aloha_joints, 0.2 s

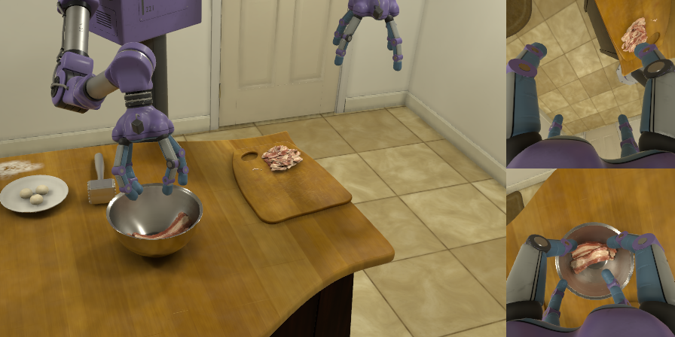R joints 43 35 79 65 -123 -151, 721 -581 176, 40 -19 -90, -92 -9 -39, 75, tips 0 -47 179, 54 0 179, 0 47 179, -92 0 179. L joints 97 -8 12 130 139 -142, 787 140 322, 0 -3 -100, -13 -99 3, 195, tips 0 110 179, 110 0 179, 0 -110 179, -110 0 179. Camera 1646 -1333 982, -55 65 -53, 74 67 5
[1.685, -0.144, 0.217, 2.260, 2.425, -2.476, 1.00, 0.000, 0.110, 0.179, 0.110, 0.000, 0.179, 0.000, -0.110, 0.179, -0.110, 0.000, 0.179, 0.755, 0.606, 1.385, 1.134, -2.148, -2.629, 0.38, 0.000, -0.047, 0.179, 0.054, 0.000, 0.179, 0.000, 0.047, 0.179, -0.092, 0.000, 0.179]

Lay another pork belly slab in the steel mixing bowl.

[1.685, -0.144, 0.217, 2.261, 2.425, -2.476, 1.00, 0.000, 0.110, 0.179, 0.110, 0.000, 0.179, 0.000, -0.110, 0.179, -0.110, 0.000, 0.179, 0.766, 0.641, 1.485, 1.258, -2.288, -2.509, 0.38, 0.000, -0.048, 0.179, 0.055, 0.000, 0.179, 0.000, 0.048, 0.179, -0.092, 0.000, 0.179]
